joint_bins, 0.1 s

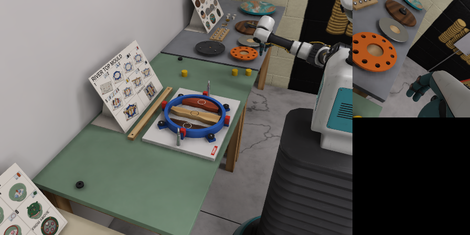R joints 14 63 79 24 -93 81, 363 -712 148, -1 0 -100, -8 -100 0, 46, tips 15 16 124, 23 77 125, 6 78 125, -10 40 66, -21 39 59. Torso joints 371. Base. Camera 169 1006 970, 31 -73 -61, -92 -39 -1

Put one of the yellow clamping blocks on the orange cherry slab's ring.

128 128 128 128 128 128 124 128 128 128 128 128 128 128 128 128 128 128 128 128 128 128 128 128 128 128
